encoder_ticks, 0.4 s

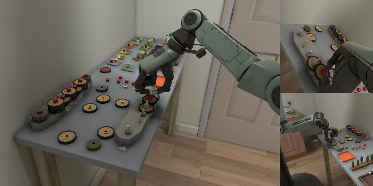R joints 23 -12 120 34 -92 -62, 419 -12 802, 0 0 -100, 70 71 0, 10, tips 22 36 129, 23 76 130, 8 53 82, -14 49 75. Torso joints 654. Base. Camera 66 562 1198, 50 -70 -51, -80 -59 3
2309,1913,3411,2435,1001,1340,10,22,36,129,23,76,130,8,53,82,-14,49,75,654,0,0,2048

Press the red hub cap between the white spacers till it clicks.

2323,1909,3396,2438,1008,1319,10,22,35,129,23,76,131,8,53,88,-14,48,79,654,0,0,2048
